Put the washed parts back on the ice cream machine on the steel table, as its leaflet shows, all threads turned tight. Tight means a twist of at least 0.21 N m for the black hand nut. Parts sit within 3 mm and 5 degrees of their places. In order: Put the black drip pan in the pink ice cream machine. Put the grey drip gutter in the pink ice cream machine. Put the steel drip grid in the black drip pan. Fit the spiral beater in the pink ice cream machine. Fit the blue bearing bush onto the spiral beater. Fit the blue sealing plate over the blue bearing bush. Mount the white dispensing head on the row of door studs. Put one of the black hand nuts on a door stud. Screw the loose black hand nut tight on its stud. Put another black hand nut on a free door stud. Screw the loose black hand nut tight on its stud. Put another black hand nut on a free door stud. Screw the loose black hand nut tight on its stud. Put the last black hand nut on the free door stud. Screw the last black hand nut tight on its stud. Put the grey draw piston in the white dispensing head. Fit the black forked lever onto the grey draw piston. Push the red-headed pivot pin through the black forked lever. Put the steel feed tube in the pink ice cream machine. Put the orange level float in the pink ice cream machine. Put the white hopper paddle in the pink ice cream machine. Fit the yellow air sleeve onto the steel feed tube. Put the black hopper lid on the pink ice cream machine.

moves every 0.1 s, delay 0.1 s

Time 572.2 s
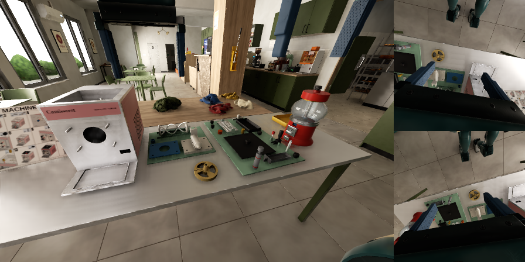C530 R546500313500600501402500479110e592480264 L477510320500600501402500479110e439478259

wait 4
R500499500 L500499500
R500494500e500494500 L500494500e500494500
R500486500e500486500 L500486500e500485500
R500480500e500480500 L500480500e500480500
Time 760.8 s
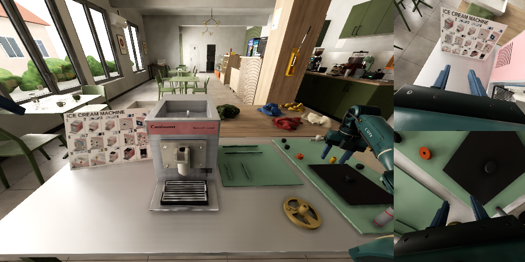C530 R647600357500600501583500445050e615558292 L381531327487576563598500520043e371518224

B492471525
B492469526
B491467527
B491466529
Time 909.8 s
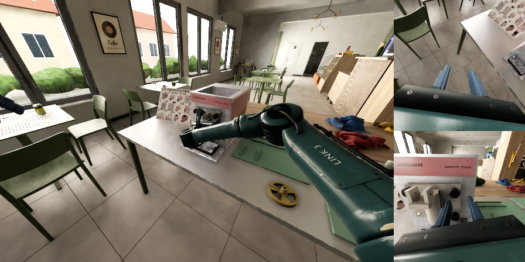C530 R526572398556510582582477447039e558535320 L381530327487576563598500520043e370517225

R556516483483503514500
R556516483483503514500
R556516483483503515500
R555515483483503515503e555497475
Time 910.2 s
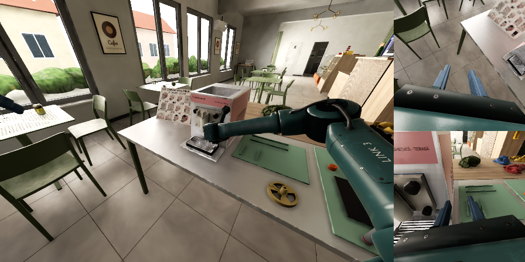C530 R550579390554542573584481449039e585533313 L381530327487576563598500520043e370517225

R554515482484503514500e550499472
R554515481484503514500e547503469
R554515481483503514500e543506467
R553514482483503514503e536507468
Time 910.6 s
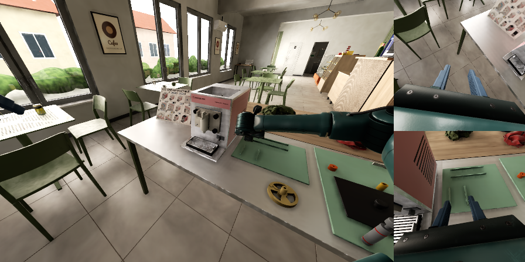C530 R574586382544569558585488449042e606534300 L381531327487576563598500520043e369518225

R553514482484503514500e530506469
R553513481484503514500
R552513481484502514500
R552512481483502514503
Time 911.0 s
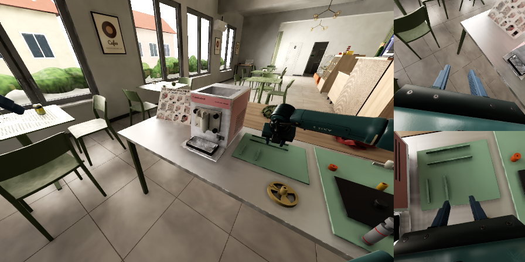C530 R597592374528589537585494448045e618537287 L381530327487576563598500520043e369517225

R552513480483503513500
R552512480484503513500
R552512480483502514500
R548510482485502513500
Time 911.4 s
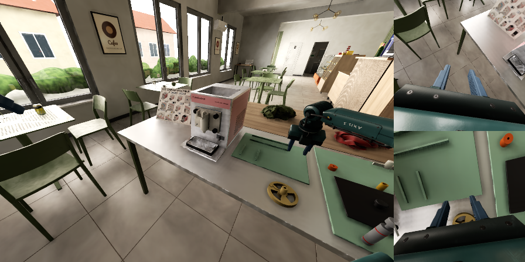C530 R620597365509599512584499446048e620540285 L381530327487576563598500520043e369517225

R528506489491501508500
R510502496497501502503
hold
R500499500500500499500
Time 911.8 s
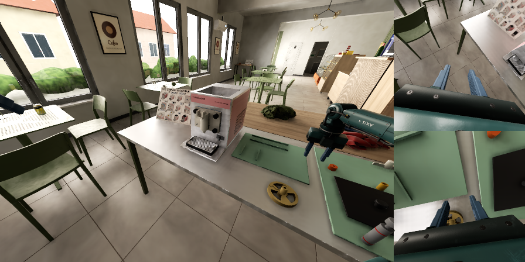C530 R630600361499600501583502445051e618540287 L381530327487576563598500520043e369517225

R500500500
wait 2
B500500499
B499499493
B497498480
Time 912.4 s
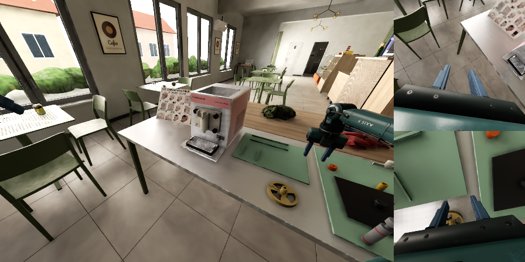C530 R630599361499600501583501445051e619540286 L381530327487576563598500520043e370517226

B494497466
B492497453
B491496443
B490495435
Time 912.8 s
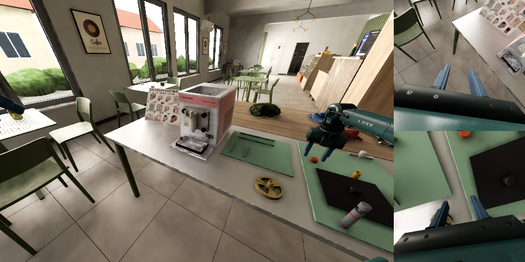C530 R630600361499600501583501445051e620540284 L381530327487576563598500520043e370517228

B489494429
B488494428
B488495428
B489495431
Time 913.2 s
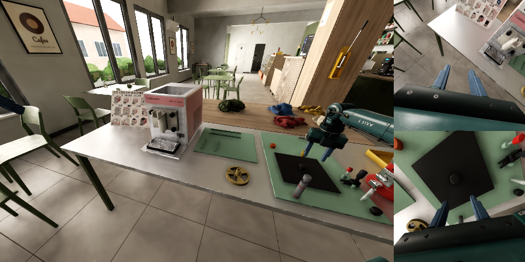C530 R630600361499600501583501445051e620540283 L381530327487577563598500520043e370517228

B490495438
B492496448
B494497459
B496498471
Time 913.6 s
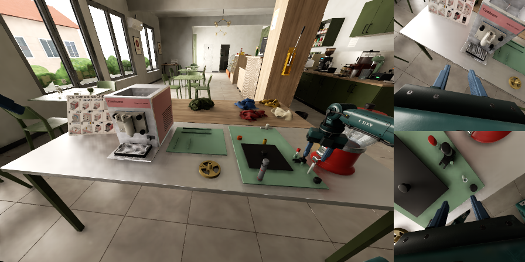C530 R630600361499600501583501445051e618540287 L381530327486576563598501520043e369517225

B498499486
hold
hold
hold
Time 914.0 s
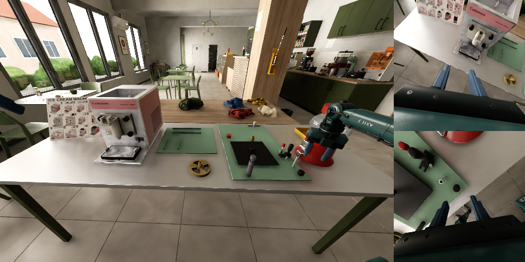C530 R630599361499600501583501445051e618540287 L381530327487576563598500520043e370517225

hold
R500502500
R498513501
R497526503500499500500
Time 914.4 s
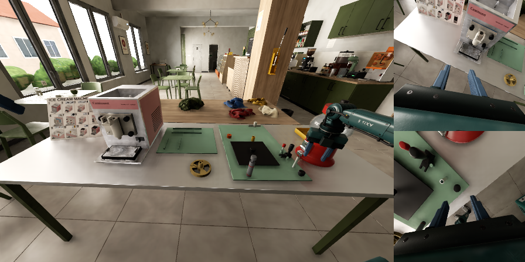C530 R630600361499600501583501445051e618541287 L381530327487576563598500520043e369517225

R497531504
R496529504500499500500
R498518502
hold
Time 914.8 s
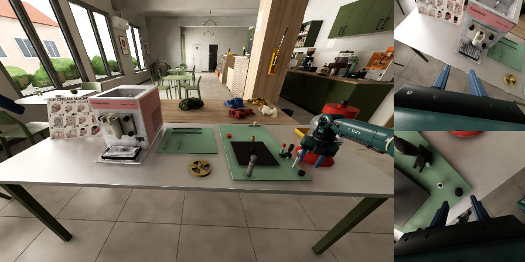C530 R629613363499600500584501446051e616544290 L381530327487576563598500520043e369517225

hold
hold
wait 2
R499500501
hold
